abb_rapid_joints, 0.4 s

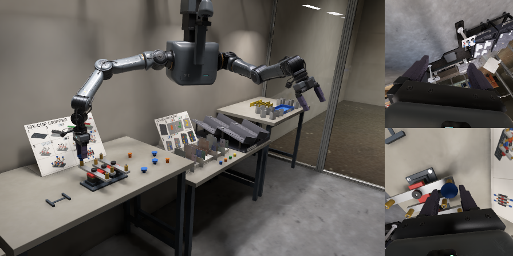R joints 29 83 -63 61 -58 10 -43, 284 -728 991, 0 0 -100, -93 -37 0, 50. L joints 78 8 -22 37 -18 -87 21, 807 308 1357, 43 37 -83, -9 93 36, 94. Torso joints 632. Base. Camera 1877 -743 1658, -88 36 -31, 36 93 5
T_ROB_R: MoveAbsJ [29.4,83.0,-62.9,61.0,-57.7,10.1,-42.5], vmax, fine, tool0;
T_ROB_R: g_MoveTo 49.5;
T_ROB_L: MoveAbsJ [77.8,8.1,-22.2,37.2,-18.0,-87.4,20.9], vmax, fine, tool0;
T_ROB_L: g_MoveTo 94.0;
Set_torso [631.7];
Set_base [0.0,0.0,0.0];

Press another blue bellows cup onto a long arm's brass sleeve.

T_ROB_R: MoveAbsJ [26.7,90.3,-62.4,83.3,-54.6,4.1,-25.9], vmax, fine, tool0;
T_ROB_R: g_MoveTo 53.5;
Set_base [-0.1,-0.1,0.0];
